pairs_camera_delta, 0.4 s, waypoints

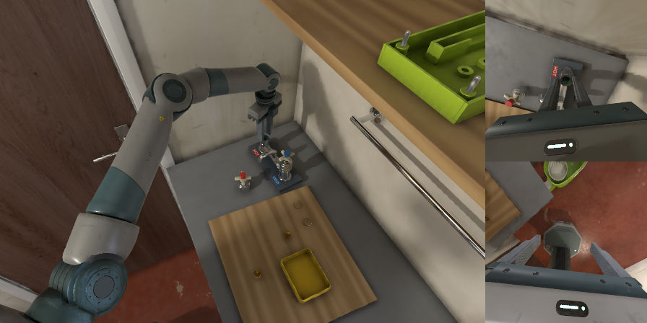R -105 513 407, 5 61 79, -36 75 -55, 128. L 83 -103 1145, 4 60 80, 66 -62 43, 32. Camera 956, -5 -61 -79

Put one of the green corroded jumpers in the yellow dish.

R: position x=+0 y=+0 z=+0 rotation rx=+0.0 ry=+0.1 rz=+0.0 | L: position x=+1 y=+4 z=+5 rotation rx=-0.3 ry=+0.3 rz=-0.2 grip=-32
